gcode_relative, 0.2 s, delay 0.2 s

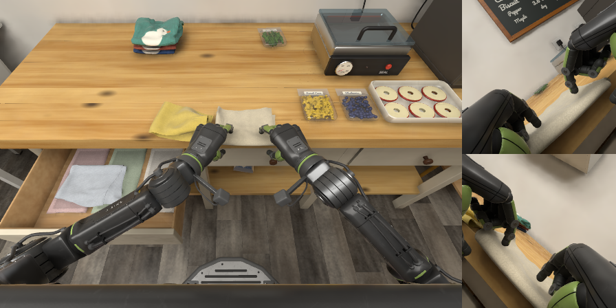R 460 -98 848, 57 29 -77, 68 36 64, 30, tips 15 16 124, 15 78 125, 7 43 74, -10 40 66, -22 39 60. L 461 13 849, 57 -30 -77, -68 35 -64, 30, tips 15 -16 124, 15 -78 125, 6 -44 74, -10 -40 66, -21 -39 59. Base. Head 0 56. Camera 104 0 1326, 55 0 -83, 0 -100 0

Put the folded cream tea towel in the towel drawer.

T1 G91 G1 X5.9 Y-0.1 Z0.2 A0.0 B0.0 C0.0 S29.9
T2 G91 G1 X6.5 Y0.0 Z0.0 A0.0 B0.0 C0.0 S30.1
